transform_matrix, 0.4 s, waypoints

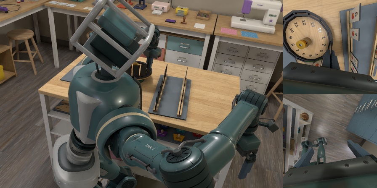R 343 -337 254, 0 0 -100, 0 -100 0, 110. L 377 514 125, -2 4 -100, 60 -80 -4, 3. Base. Camera -115 -772 835, 28 78 -55, 95 -29 7
right matrix: 1.000 0.000 0.000 0.343 0.000 -1.000 0.000 -0.337 0.000 0.000 -1.000 0.254; gripper: 0.110
left matrix: 0.799 0.601 -0.021 0.377 0.601 -0.798 0.038 0.514 0.006 -0.043 -0.999 0.125; gripper: 0.003
base: 0.000 0.000 0.000

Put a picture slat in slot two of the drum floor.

left matrix: 0.924 0.382 -0.023 0.355 0.383 -0.922 0.060 0.500 0.001 -0.064 -0.998 0.125; gripper: 0.000
